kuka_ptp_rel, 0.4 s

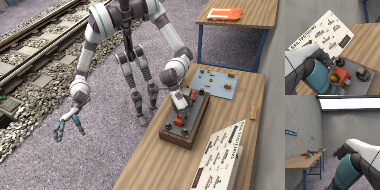R joints 3 35 22 115 -19 -47 90, 613 -670 274, 77 -22 -60, 21 -79 57, 119, tips 21 -14 152, 30 130 154, 6 130 155. L joints 60 11 -45 92 10 -91 48, 782 -43 197, 0 0 -100, -100 -8 0, 43, tips 21 -26 154, 30 -89 155, 6 -89 154. Torso joints 521. Base. Camera 1362 -418 1112, -67 20 -71, 44 88 -17

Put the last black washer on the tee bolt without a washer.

R: PTP_REL {A1 -0.04, A2 -0.01, A3 0.04, A4 0.08, A5 0.00, A6 -0.02, A7 0.00}
L: PTP_REL {A1 -2.09, A2 1.05, A3 -0.50, A4 9.38, A5 0.12, A6 -3.25, A7 -0.62}
L: GRIP(48.4)
L: SET_thumb({thumb_x 0.2, thumb_y 3.1, thumb_z 0.0})
L: SET_index({index_x -1.0, index_y -3.6, index_z 0.0})
L: SET_middle({middle_x -0.1, middle_y -3.7, middle_z 0.0})
